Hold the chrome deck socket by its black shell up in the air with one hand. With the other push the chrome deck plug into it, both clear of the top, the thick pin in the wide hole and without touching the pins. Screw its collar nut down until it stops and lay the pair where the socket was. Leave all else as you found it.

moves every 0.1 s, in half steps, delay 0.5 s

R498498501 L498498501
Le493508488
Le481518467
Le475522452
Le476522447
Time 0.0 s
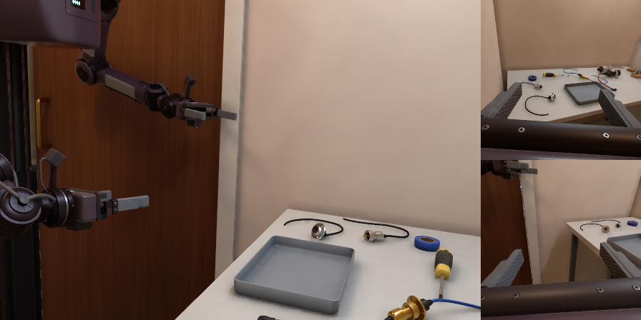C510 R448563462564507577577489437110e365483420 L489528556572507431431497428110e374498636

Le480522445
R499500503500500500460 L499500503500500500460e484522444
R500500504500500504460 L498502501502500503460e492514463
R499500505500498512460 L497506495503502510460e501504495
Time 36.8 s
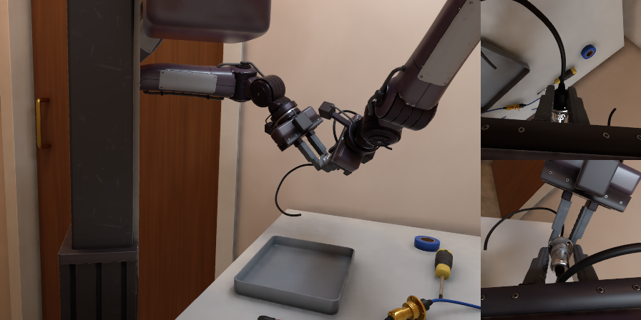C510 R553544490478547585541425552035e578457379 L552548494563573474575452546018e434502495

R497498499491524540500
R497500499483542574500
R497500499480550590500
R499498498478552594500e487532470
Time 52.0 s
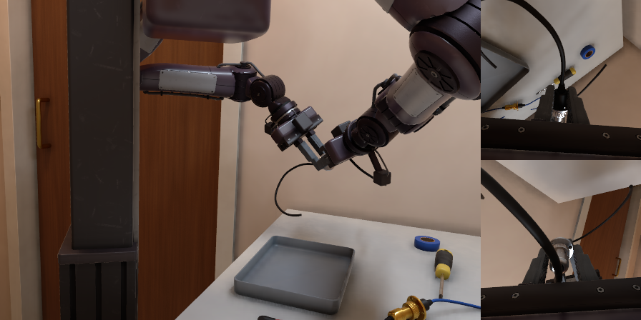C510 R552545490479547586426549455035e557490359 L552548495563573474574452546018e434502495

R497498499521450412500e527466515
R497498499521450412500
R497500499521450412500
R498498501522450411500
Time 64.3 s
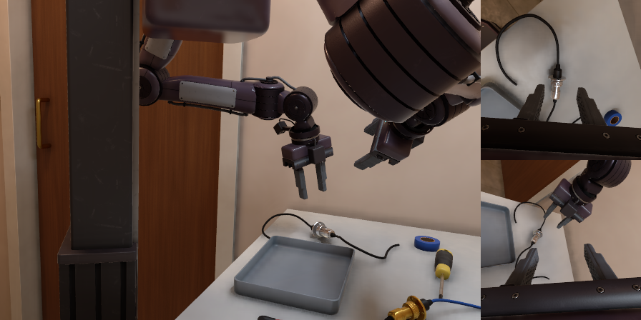C510 R561532455479547586532420551065e531496336 L548565502523596514585473545046e447506510

hold
hold
hold
hold
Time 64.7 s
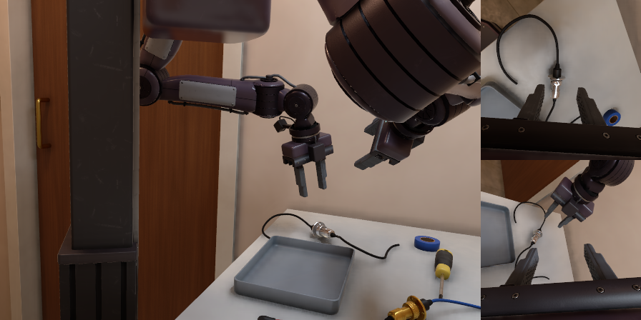C510 R561532455479547586532420552065e531496336 L548565502522596514585474545046e447506510

hold
hold
hold
hold
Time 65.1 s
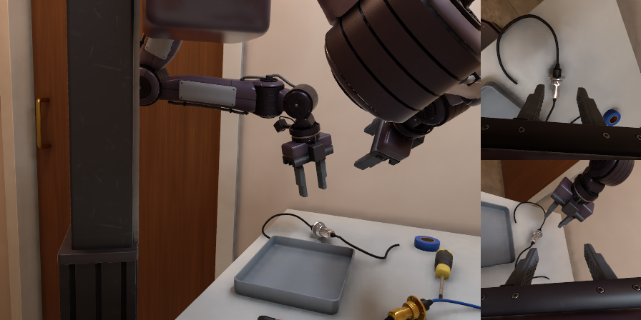C510 R561532455479547586532420552065e531496336 L548565502522596514585474545046e447506510

hold
hold
hold
hold
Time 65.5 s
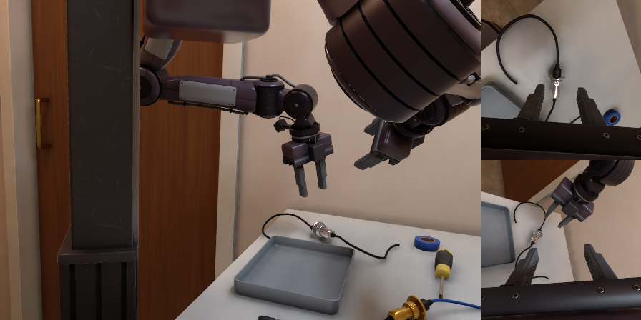C510 R561532455479547586532420552065e531496336 L548565502523596514585473545046e447506510

hold
hold
hold
hold
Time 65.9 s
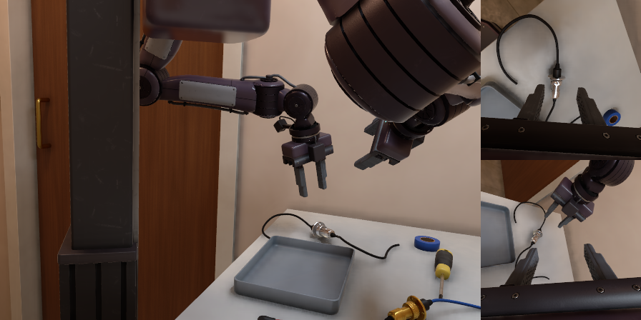C510 R561532455479547586532420552065e531496336 L548565502523596514585473545046e447506510

done
